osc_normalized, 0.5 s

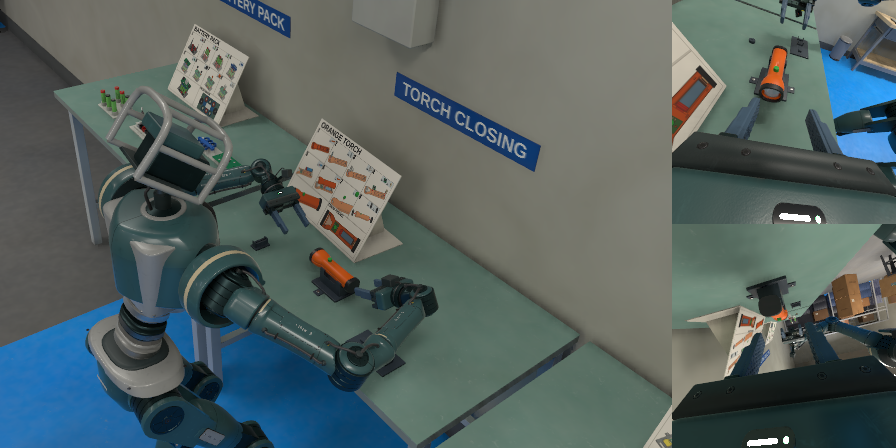R 485 -216 118, -3 91 -42, -100 -1 5, 57. L 486 119 121, -3 -90 -44, -100 1 5, 65. Base. Camera -531 -1260 1339, 53 62 -58, 78 -62 5

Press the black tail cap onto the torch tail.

done
